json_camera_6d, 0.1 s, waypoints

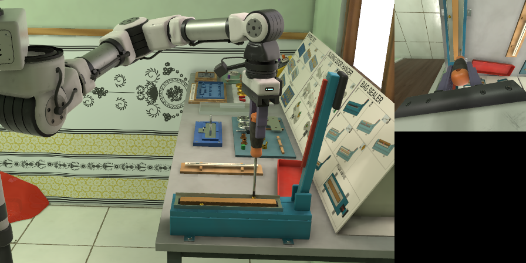R 132 -5 1039, -1 94 35, -21 -35 91, 31. Base. Camera 1423, 1 -93 -36
{"arm": {"position": [0.132, -0.005, 1.039], "rotation": [-0.978, 0.061, -0.200, -0.209, -0.347, 0.914], "gripper": 0.031}, "base": [0.000, 0.000, 0.000]}

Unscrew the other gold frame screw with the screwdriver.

{"arm": {"position": [0.132, -0.002, 1.041], "rotation": [-0.996, 0.017, -0.083, -0.083, -0.353, 0.932], "gripper": 0.022}, "base": [0.000, 0.000, 0.000]}
